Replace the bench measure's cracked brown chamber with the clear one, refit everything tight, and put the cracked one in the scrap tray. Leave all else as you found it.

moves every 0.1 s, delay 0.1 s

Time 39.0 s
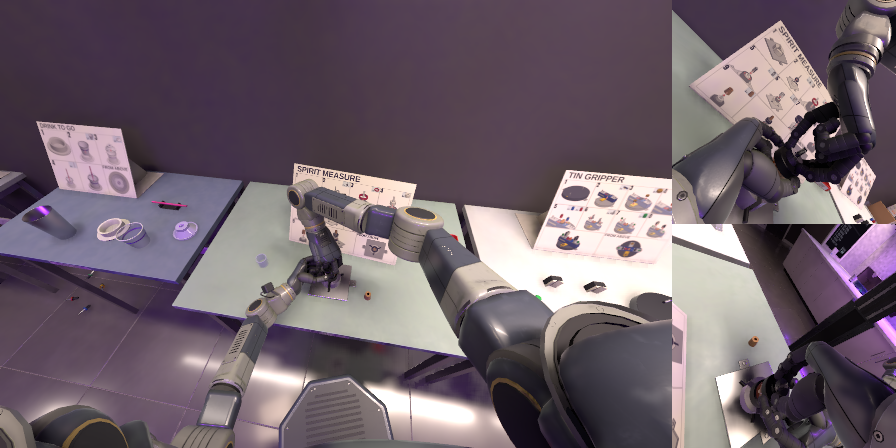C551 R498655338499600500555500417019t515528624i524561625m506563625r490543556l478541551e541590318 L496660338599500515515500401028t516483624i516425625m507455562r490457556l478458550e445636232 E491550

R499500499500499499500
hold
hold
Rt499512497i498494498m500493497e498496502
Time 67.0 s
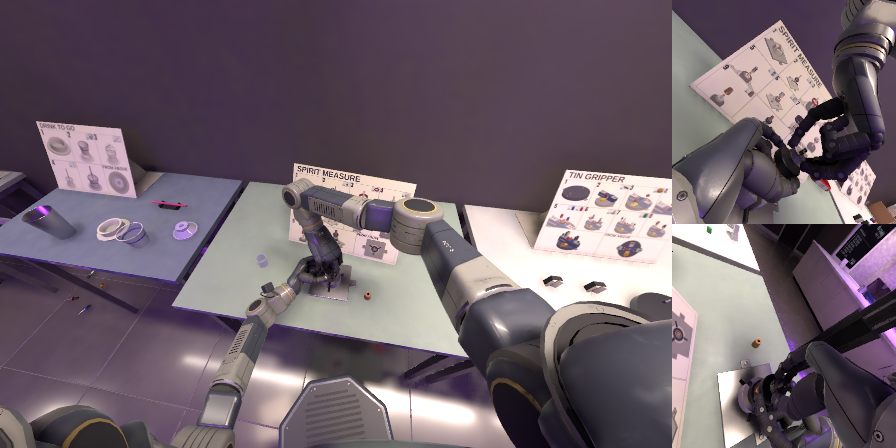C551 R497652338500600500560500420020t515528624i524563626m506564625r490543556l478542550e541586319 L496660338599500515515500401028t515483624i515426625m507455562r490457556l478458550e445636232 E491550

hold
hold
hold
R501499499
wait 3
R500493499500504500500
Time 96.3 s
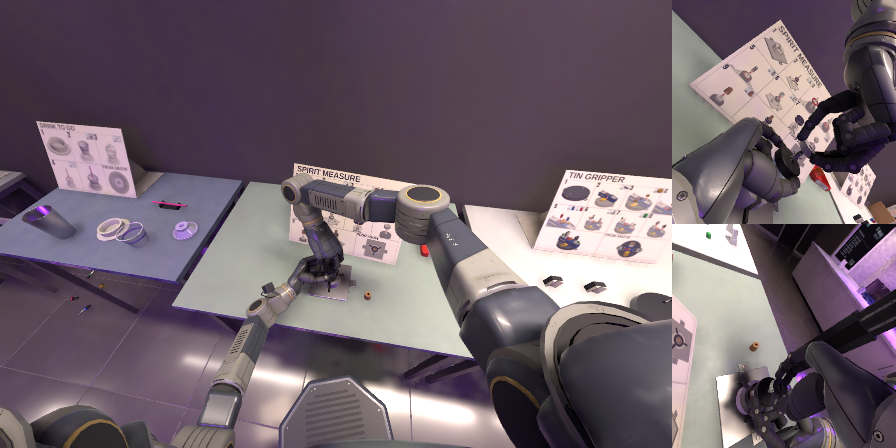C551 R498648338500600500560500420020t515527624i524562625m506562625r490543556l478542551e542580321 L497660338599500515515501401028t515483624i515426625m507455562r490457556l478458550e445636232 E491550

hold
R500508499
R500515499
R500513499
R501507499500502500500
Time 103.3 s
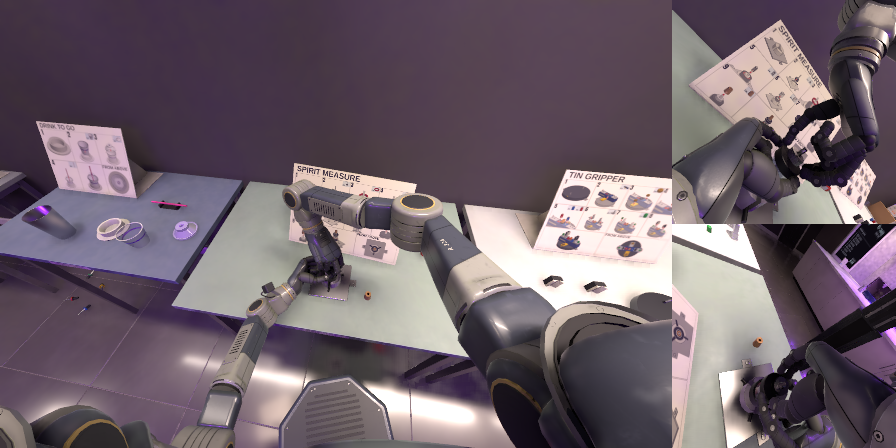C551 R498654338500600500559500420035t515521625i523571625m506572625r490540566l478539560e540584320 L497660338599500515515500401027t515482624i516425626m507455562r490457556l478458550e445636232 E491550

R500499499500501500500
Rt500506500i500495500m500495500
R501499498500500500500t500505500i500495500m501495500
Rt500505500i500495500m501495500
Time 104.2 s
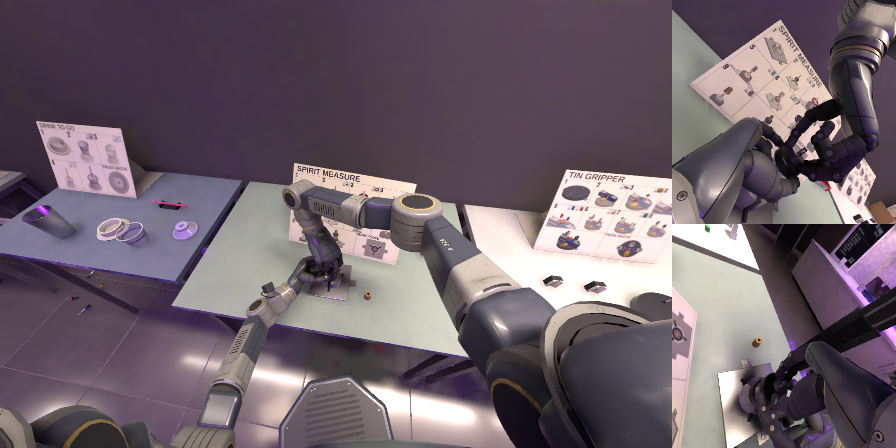C551 R497654338500600500559500419022t515528624i524565625m506564625r490540566l478539559e540584320 L496660338599500515515500401027t515482624i516425626m507455562r490457556l478458550e445636232 E491550

R501499499500538501500t502514497r500500497l501501497
R501500499500549501500i499493498r500500497e534512498
R501500499500554500500t502515496r500500497l500500498
R501500499500555500500t503517495i498492497m499493497r500500497l500500498
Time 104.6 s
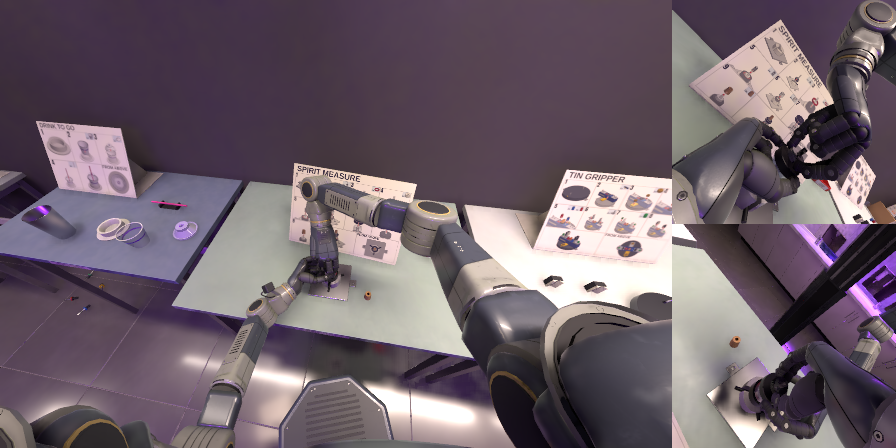C551 R497654338500600500508500400021t514529625i524564626m507564625r490540561l479540555e550588319 L497660338599500515515500401027t515482624i516425626m507455562r490457556l478458550e446636232 E491550

R500500499500555500500t503518495m499492497l500500498e550522482
R500499499500554500500t503519495r500501497l500501498
R500499499500554501500i499491497l500501498e547523471
R500500499500555501500t503518494
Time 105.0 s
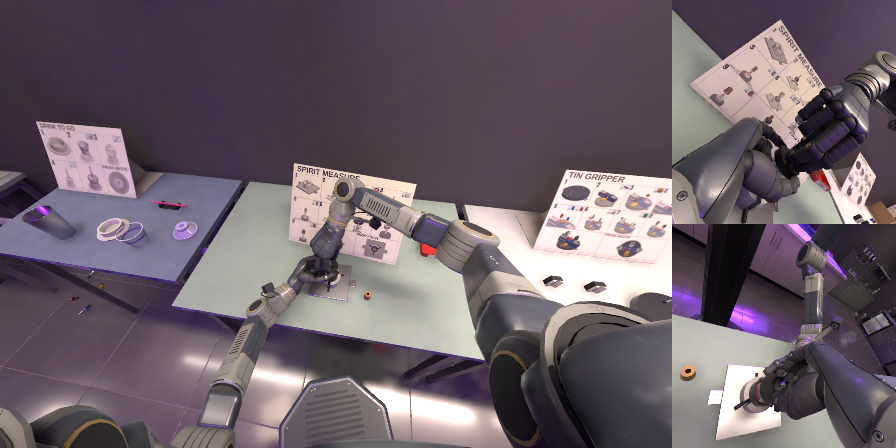C551 R497654338501600500432501427020t515529625i524564625m506564625r490541558l479541553e570598312 L496660338599500515515500401027t515482624i516425626m507455562r490457556l478458550e445636232 E491550

R500500498500554500500r499501499l500501499
R500500498500552500500e526518468
R499500499500550500500 Lt501483497
R499500499500548500500i498491498r500502499
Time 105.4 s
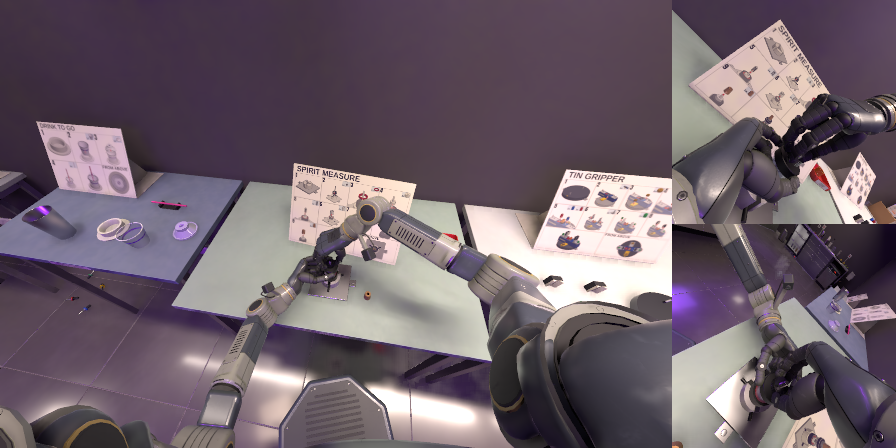C551 R497654338501600500400501500020t515529624i524564625m506564625r490542557l478542551e586607298 L496660338599500515515500401027t515482624i516425626m507455562r490457556l478458550e445636232 E491550

R499500498500548500500
R499500499500549500500
R499499500500551500500
R499499500500553500500
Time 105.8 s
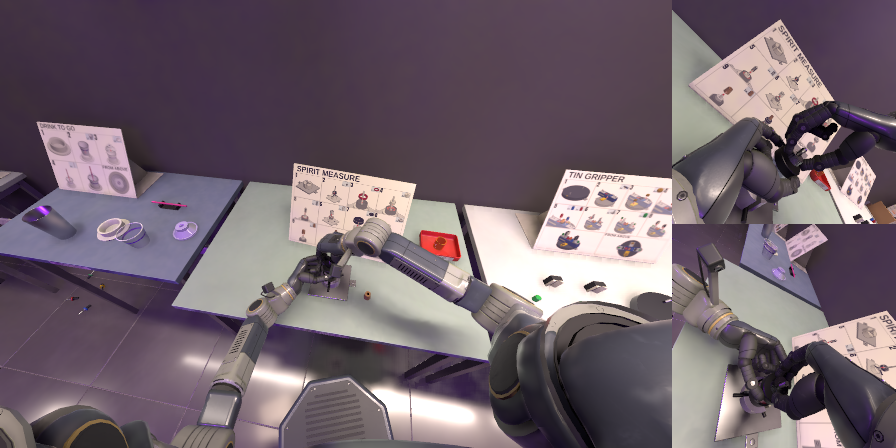C551 R497654338500600500426500567020t515529624i524564625m506564625r490543556l478542551e585618286 L496660338599500515515500401027t516482624i516425626m507455562r490457556l478458550e445636232 E491550

R500500499500555499500
R500500499500555499500e457507511
R500500499500555499500
R501500500500555498500e454492527
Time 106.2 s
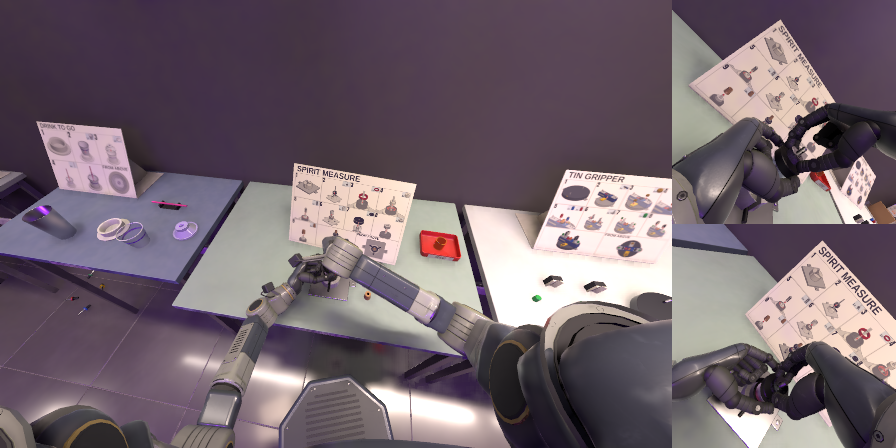C551 R497654338499600499498501600020t515529624i524564626m506564625r490543556l478542551e568626283 L496660338599500515515500401027t516482624i516425626m507455562r490457556l478458550e445636233 E491550

R500500499499550498500
R500499499500540499500
R500500498500526499500
R500500498499512499500
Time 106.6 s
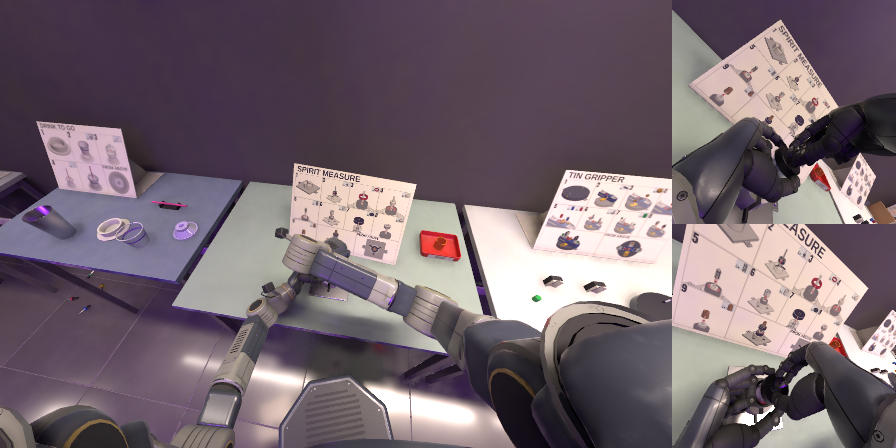C551 R498654339499600501565500576020t514529624i524564626m506564625r490543556l478542551e551624291 L497660338599500515515500401027t516482624i516424626m507455562r490457556l478458550e445636233 E491550

hold
hold
hold
Rt502510498i499495499m500496499
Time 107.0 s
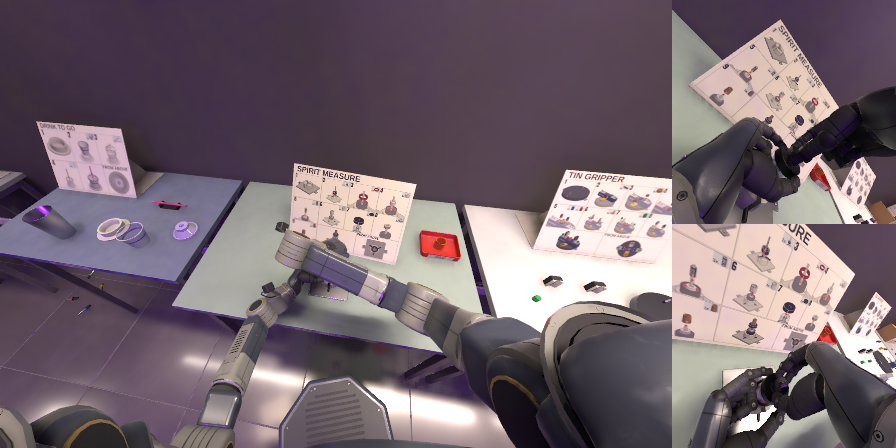C551 R497654338500600500573500568020t514529624i524564626m506564625r490543556l478542551e548623292 L496660338599500515515500401027t516482624i516424626m507455562r490457556l478458550e445636232 E491550

R501499499500499500500t500501500i500499500m500499500
Rt500499500i500501500m500501500
R500500499500498500500t500498500i500503500m500503500
R500500499500489499500t500497500i500504500m500504500
R500499499500477499500t500494500i500506500m500506500r500499502l500499501
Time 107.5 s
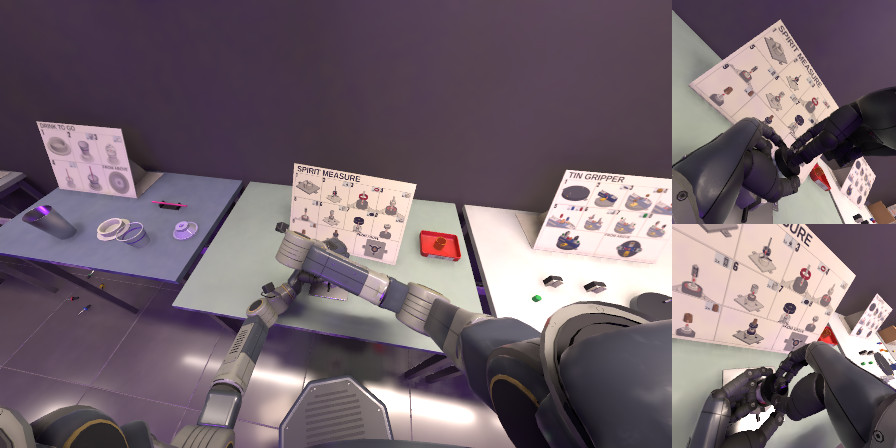C551 R497654338500600500572500570024t514527625i524566626m506566625r490543556l478542551e548623292 L496660338599500515515500401027t516482624i516424626m507455562r490457556l478458550e445636232 E491550

R501500499500462500500t501496500r500498503l500498503
R501500499500451500500r500498506l501498506e541509479
R501499499500447500500r500499504l500500504
R501499499500445500500l500500502e541503478
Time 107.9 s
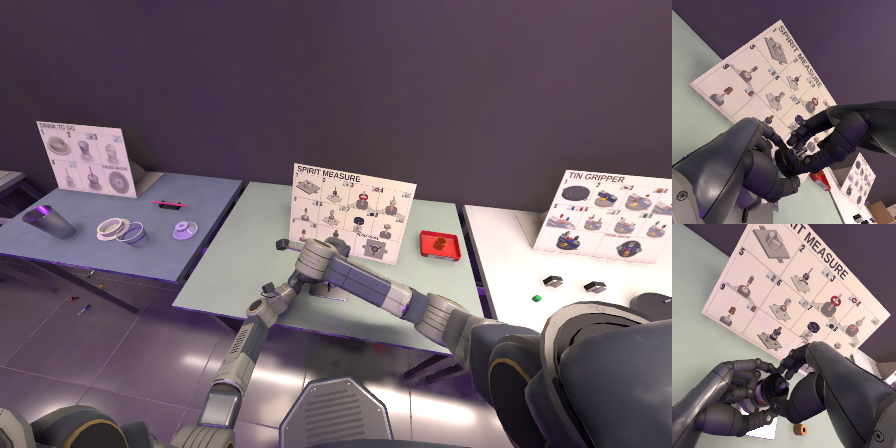C551 R498654338501600500526500597035t515522625i524572626m506571626r490541559l478540554e561626286 L497660338599500515515501401027t516482624i516425626m507455562r490457556l478458550e445636232 E491550

R500499498500445501500r500500502l500500502e540495488
R499499499500446501500
R500500499500446501500r500500502
R501501499500447500500r500500502l501500501
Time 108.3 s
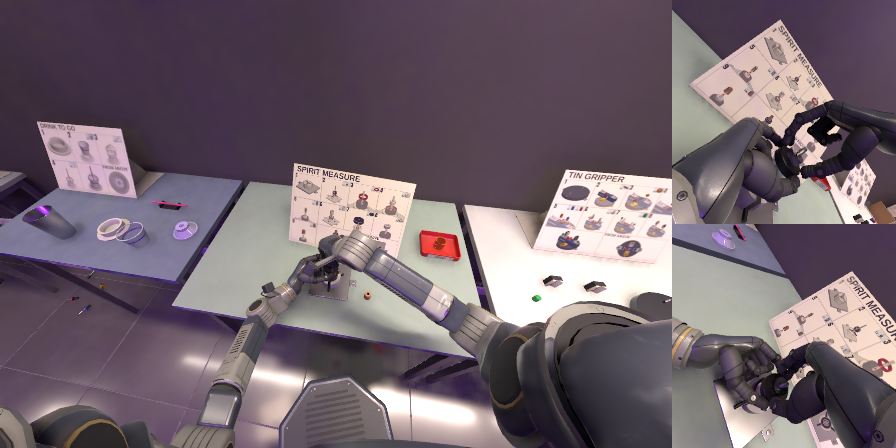C550 R497654338501600500446501584035t515522625i524572626m506572626r490541563l478540558e578624281 L496660338599500515515501401027t516482624i516425626m507455562r490457556l478458550e445636233 E491550

R501500499500449500500r500500502
R501499500499450501500
R500498500499450501500r500499501l500499501
R499498500499449501500r500499501
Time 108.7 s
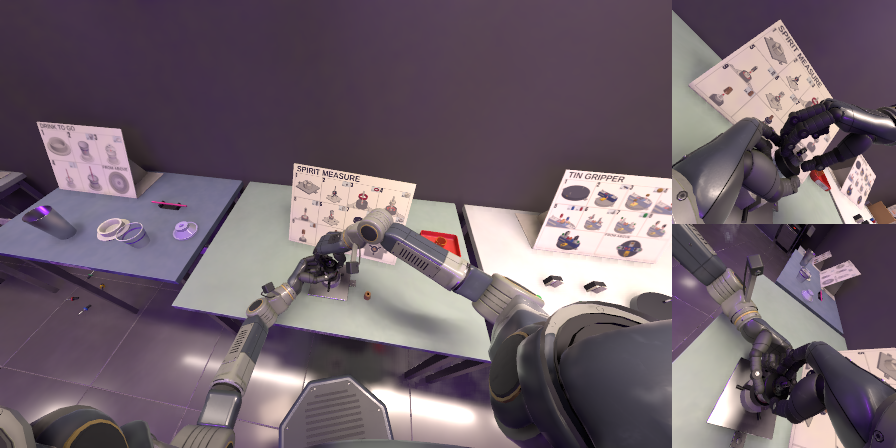C551 R497655338501600500402501521035t515522625i524572626m506571625r490541565l479540559e587611293 L496660338599500515515500401027t516482624i516425626m507455562r490457556l478458550e445636232 E491550

R499498500499447501500
R499498499500446500500e464475537
R499499499500446500500
R499499499500446500500
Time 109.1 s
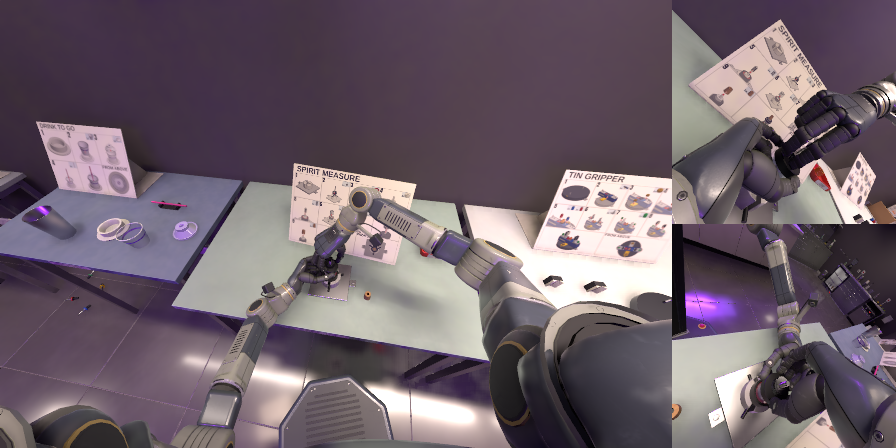C551 R498654338501600500417501444035t515522625i524572626m506572625r490540566l478539559e576601308 L496660338599500515515500401027t516482624i516425626m507455562r490457556l478458550e445636232 E491550

R499499499500445500500e448475524
R499499499500445500500
R500499499500445500500
R501500499501445500500e456481507
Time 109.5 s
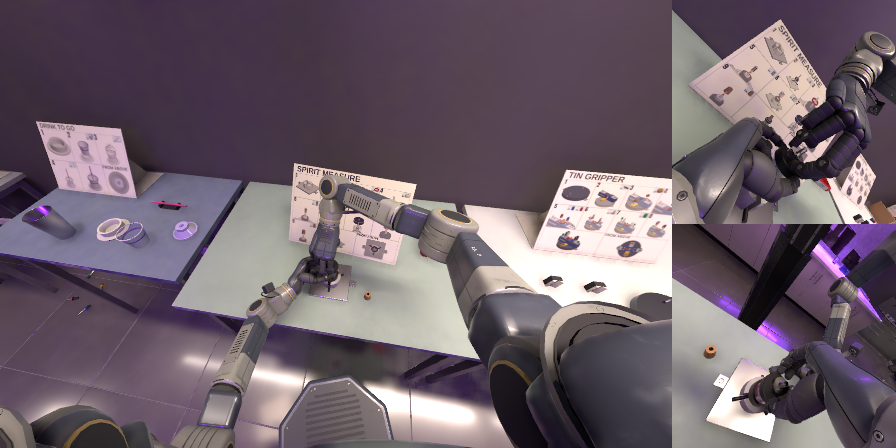C551 R497654338500600500485500401035t515522625i524572626m506572625r490540566l478539559e555591318 L497660338599500515515500401027t516482624i516425626m507455562r490457556l478458550e445636232 E491550

R501499499501453499500
R501499499501464499500
R501500499500478500500
R501500499500491500500
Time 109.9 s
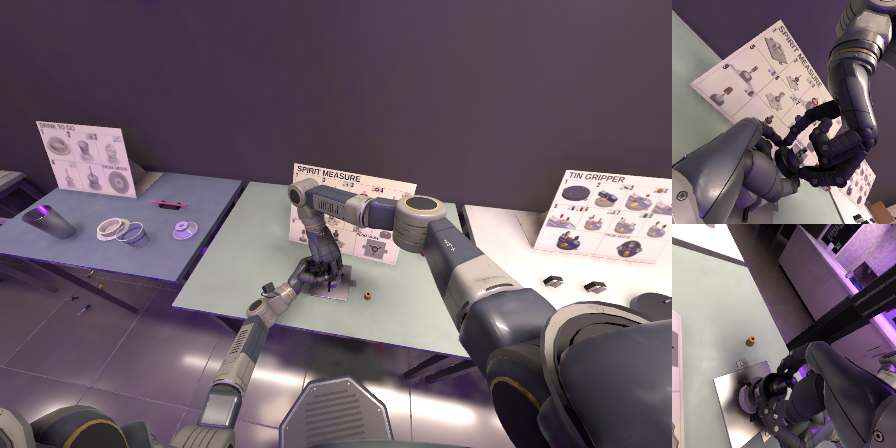C551 R498654338500600500553500415035t515522625i524572626m506572625r490540566l478539559e542585320 L497660338599500515515501401027t516482624i516425626m507455562r490457556l478458550e446636232 E491550

hold
hold
R500499499
Rt500502500i500497500m501499500
Rt500506500i500493500m501495500
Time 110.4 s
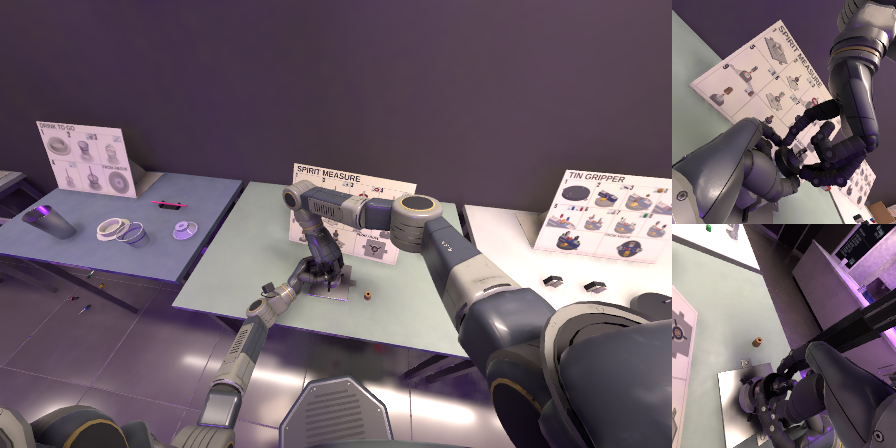C551 R497654338500600500559500420035t515522625i524572626m506572625r490540566l478539559e540585320 L496660338599500515515500401027t516482624i516425626m507455562r490457556l478458550e445636232 E491550

Rm500495500
Rt500506500i500493500m500495500
Rt500501500i500493500m500495500
Ri500498500m500495500
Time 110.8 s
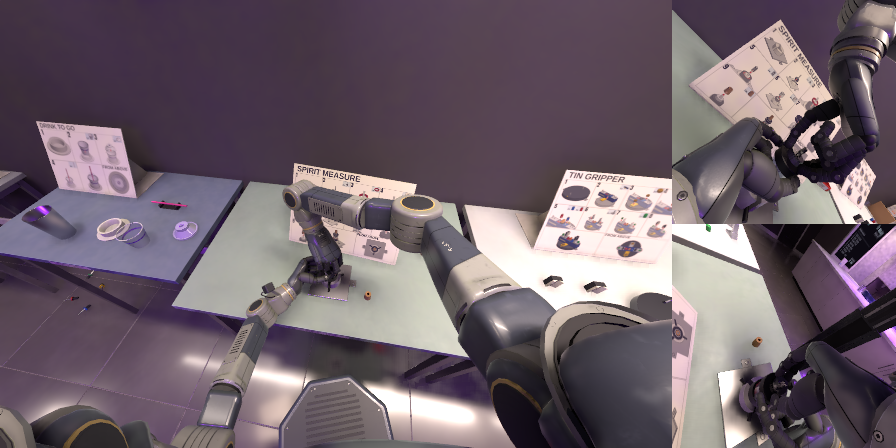C551 R497654338500600500559500419024t515527625i524565626m506566626r490540566l478539559e540585320 L497660338599500515515501401027t516482624i516425626m507455562r490457556l478458550e445636232 E491550

Ri499499499m500497500
Rt501510498i499493498m500498499r500500499
R500500500t501516496i498490497m500495497r500500497l501500497
R500500500500507500500
R500500499500518500500r500500497
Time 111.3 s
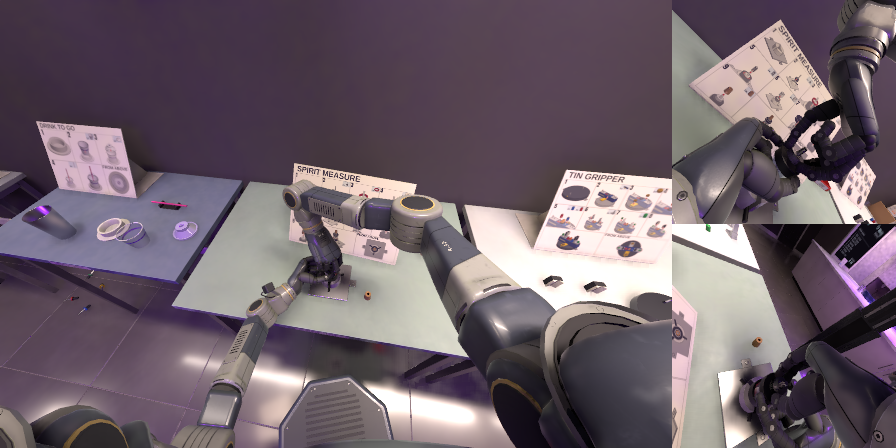C551 R497654338500600500558500419021t514528625i524564626m507564625r490540564l479539558e540585320 L496660338599500515515501401027t516482624i516425626m507455562r490457556l478458550e445636232 E491550

R501500499500533500500i499490497r500500497l501501497
R501500499500546500500t504513496e528509499
R501500499500552500500r500500497l500500498
R501499499500554500500t505514497m499494498r500501497l500500498
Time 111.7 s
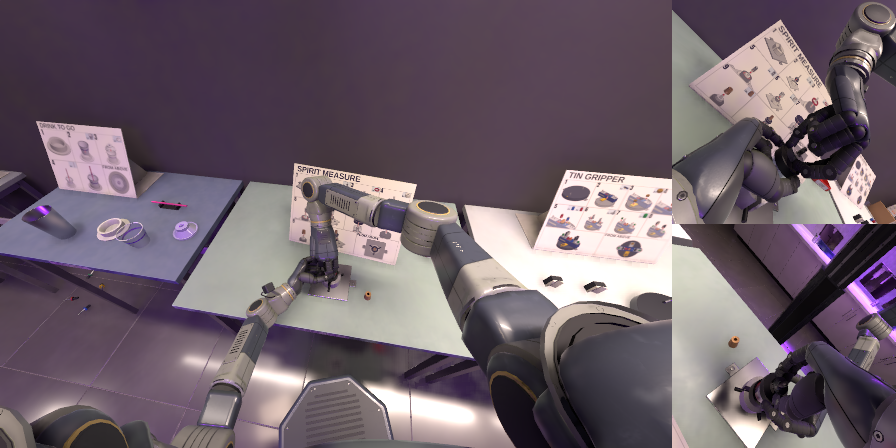C551 R497654338501600500506500400020t513528624i525563626m507564625r490540561l479540555e547588319 L497660338599500515515500401027t516482624i516425626m507455562r490457556l478458550e445636232 E491550

R501499499500555501500t505516496i497490497m499493497l500500498e551521486
R501500499500555501500t505518495i497489497m499492497r500501498l500501498
R500500498500555500500t505519495r500501498
R500500498500555500500l500501499e544523469 Lt500483497i502519496
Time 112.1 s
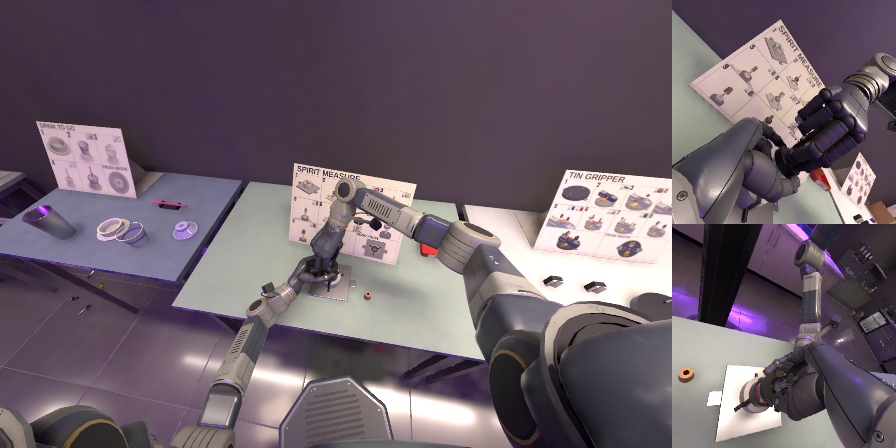C551 R497654338500600500430500429020t513528624i524563626m506563625r490541558l479540552e569597313 L496660338599500515515500401027t516482624i516425626m507455562r490457556l478458550e445636232 E491550

R501500499501554500500r499501499l500501499
R500500499501553500500
R500500499500551500500
R500500498500549500500
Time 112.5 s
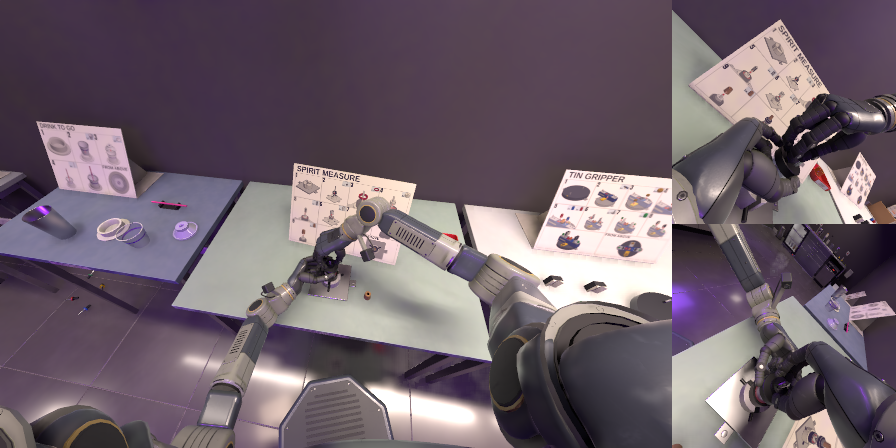C551 R497654338501600500400501502020t514528624i524563626m506563625r490542556l478541551e585607299 L496660338599500515515500401027t516482624i516425626m507455562r490457556l478458550e445636232 E491550

R499500498500548500500
R499500499500548500500
R499500499500550500500
R499500499500552500500
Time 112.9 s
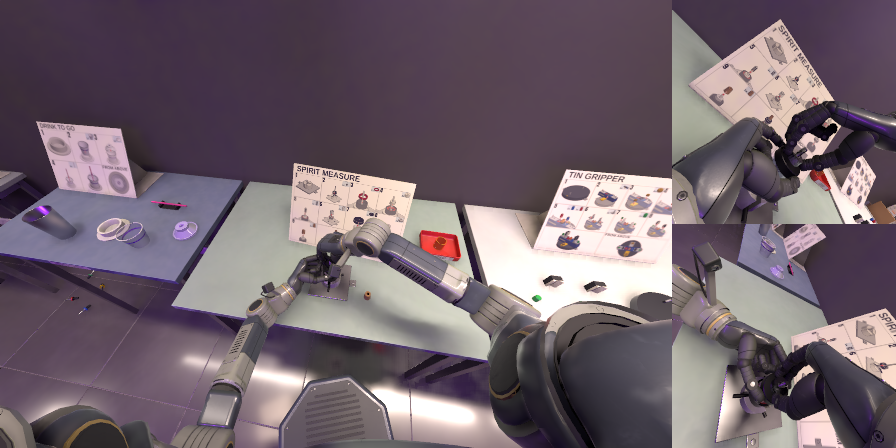C551 R497654338500600499427501569020t514528625i524563626m506563625r490542556l478541551e585617287 L496660338599500515515500401027t516482624i516425626m507455562r490457556l478458550e445636232 E491550

R500500500500554499500e461520492
R500500500500555499500
R500500499500555499500e457502517
R500500499500555499500
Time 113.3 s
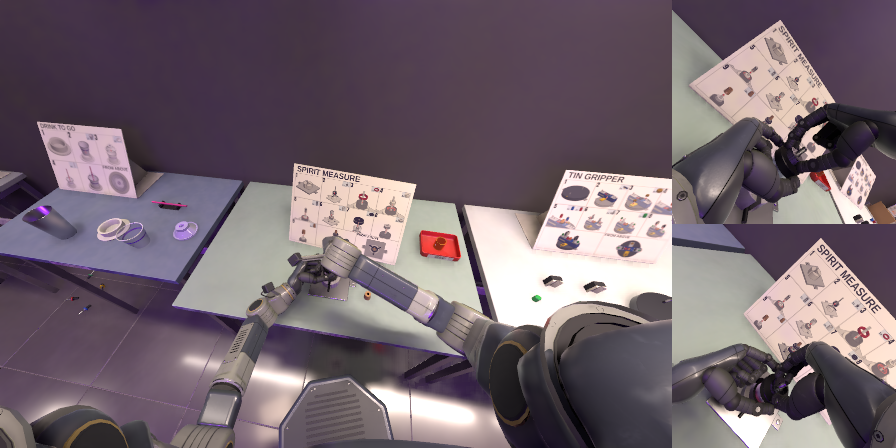C551 R497654339499600499500501600020t514528625i524563626m506563625r490542556l478541551e570626282 L496660338599500515515500401027t516482624i516425626m507455562r490457556l478458550e445636233 E491550

R500500499500553498500t506519494i498488496r500501499
R500500498500544498500e461490521
R499499498500532499500
R500499499499517499500
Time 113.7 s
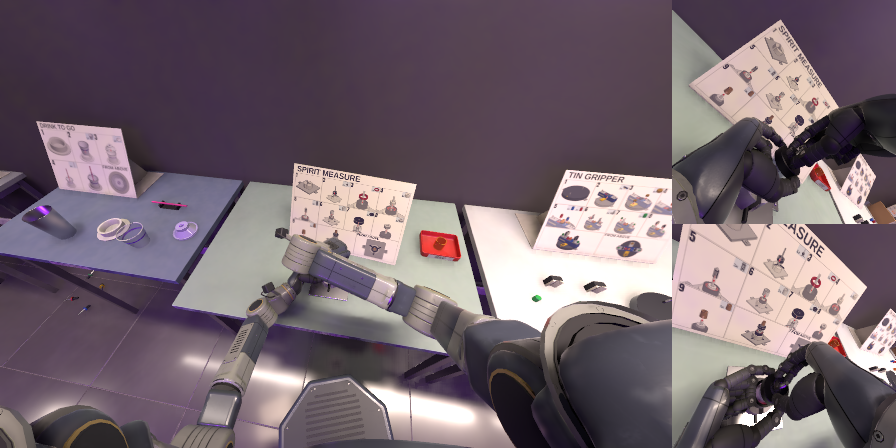C551 R498654339499600501566500575019t514528624i524562626m506563625r490543556l478541551e552624291 L497660338599500515515500401027t516482624i516425626m507455562r490457556l478458550e445636233 E491550

hold
hold
R500499499500500500500
hold
Rt505514496i498491497m500495498
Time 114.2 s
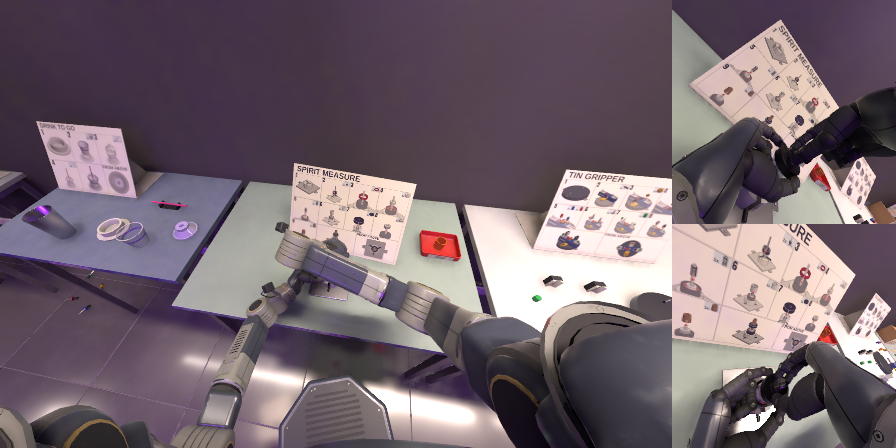C551 R497654338500600500573500569019t514528624i524562626m506563625r490543556l478541551e548623292 L496660338599500515515500401027t516482624i516425626m507455562r490457556l478458550e445636232 E491550

Rt502505499i499497499m500498499
Rt500499500i500501500m500501500
Rt500498500i500502500m500502500
R500500499500498500500t500497500i500503500m500503500
R500500499500489500500t500496500i500504500m500504500
